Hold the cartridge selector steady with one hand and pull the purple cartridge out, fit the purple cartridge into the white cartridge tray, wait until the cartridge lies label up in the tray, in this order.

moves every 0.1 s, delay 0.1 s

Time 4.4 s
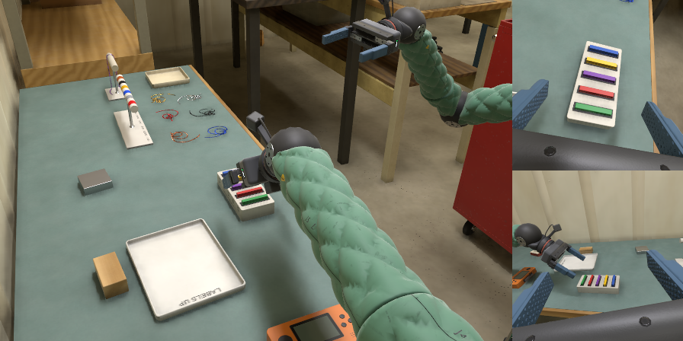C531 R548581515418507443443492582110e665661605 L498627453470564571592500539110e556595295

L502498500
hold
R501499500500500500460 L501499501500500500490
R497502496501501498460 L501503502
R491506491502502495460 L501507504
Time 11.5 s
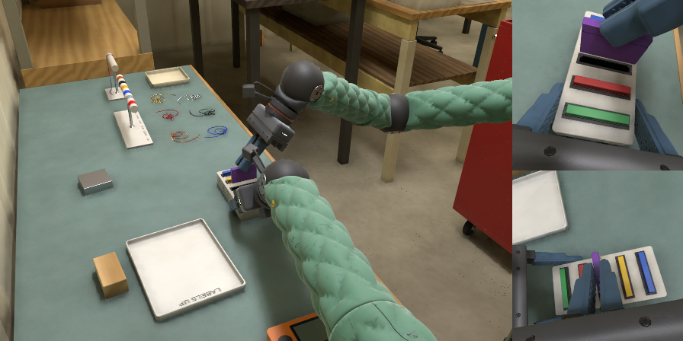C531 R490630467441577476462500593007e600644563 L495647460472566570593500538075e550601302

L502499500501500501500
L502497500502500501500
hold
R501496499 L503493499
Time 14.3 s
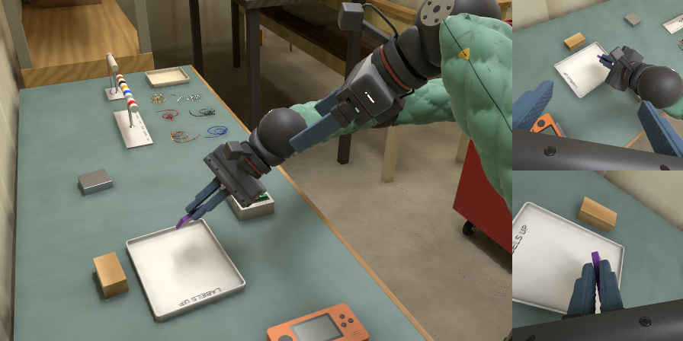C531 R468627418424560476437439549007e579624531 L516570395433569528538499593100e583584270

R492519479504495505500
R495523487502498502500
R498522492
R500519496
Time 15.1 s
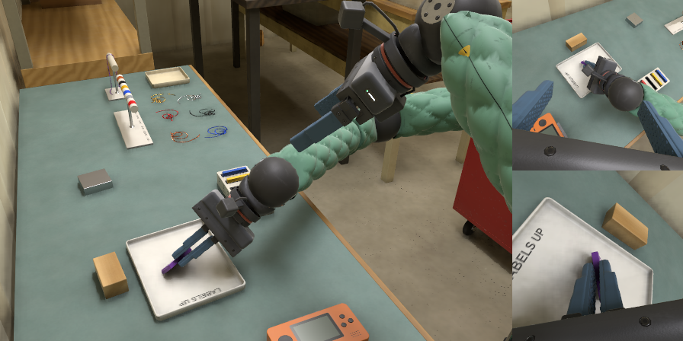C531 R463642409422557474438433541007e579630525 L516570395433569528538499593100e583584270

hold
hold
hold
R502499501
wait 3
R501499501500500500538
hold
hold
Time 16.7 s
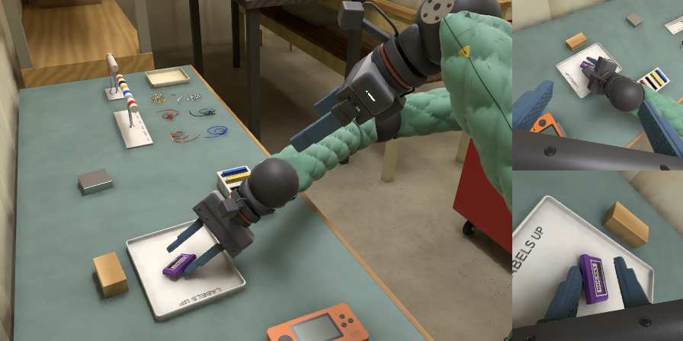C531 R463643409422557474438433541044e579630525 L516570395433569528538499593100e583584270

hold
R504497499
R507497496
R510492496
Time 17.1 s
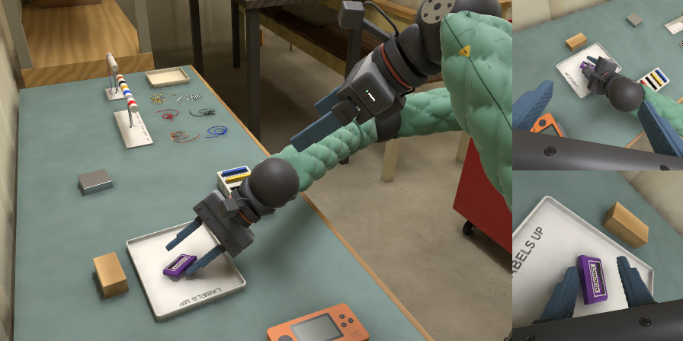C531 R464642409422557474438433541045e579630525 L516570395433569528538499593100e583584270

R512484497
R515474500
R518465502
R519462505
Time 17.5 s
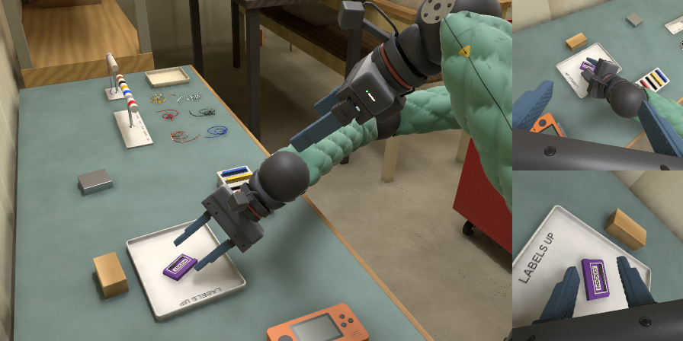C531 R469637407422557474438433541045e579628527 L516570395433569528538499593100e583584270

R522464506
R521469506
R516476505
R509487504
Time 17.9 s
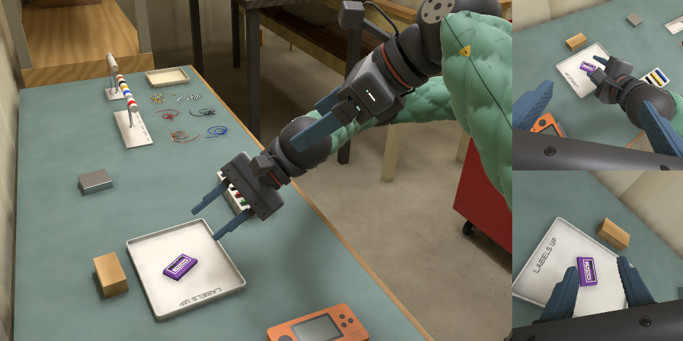C531 R478621410422557474438433541045e579620532 L516570395433569528538499593100e583584270

R504493502
hold
hold
hold
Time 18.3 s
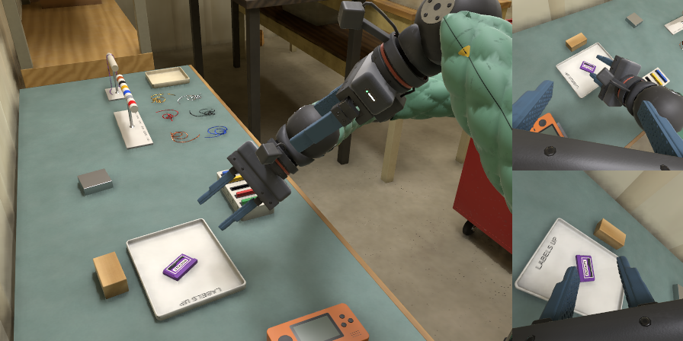C531 R479619411422557474438433541045e579620533 L516570395433569528538499593100e583584270

hold
hold
hold
hold
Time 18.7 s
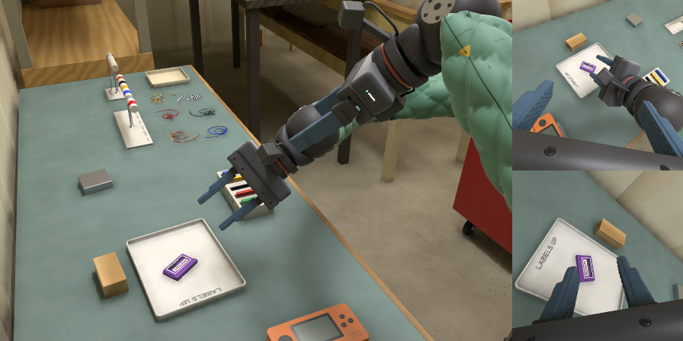C531 R479619411422557474438433541045e579620533 L516570395433569528538499593100e583584270

hold
hold
hold
hold
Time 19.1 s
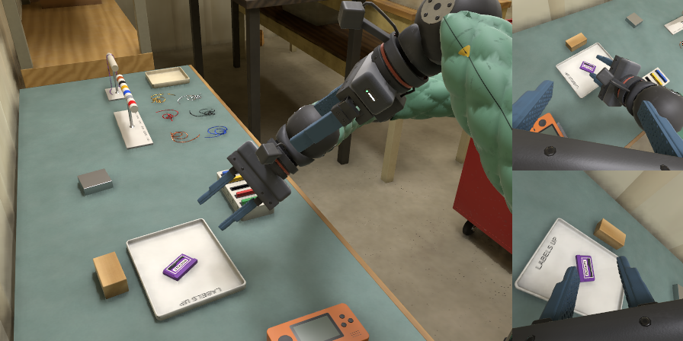C531 R479619411422557474438433541045e579620533 L516570395433569528538499593100e583584270

hold
hold
hold
hold
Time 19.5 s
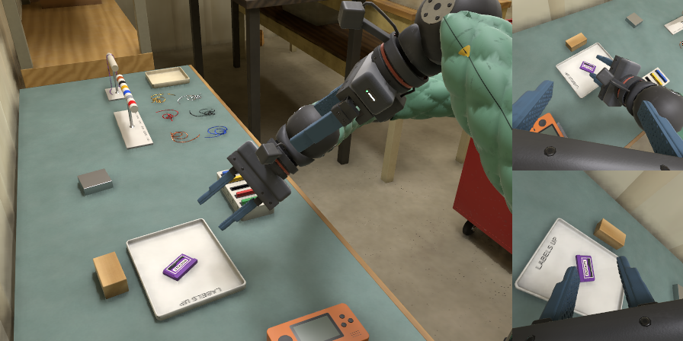C531 R479619411422557474438433541045e579620533 L516570395433569528538499593100e583584270

done
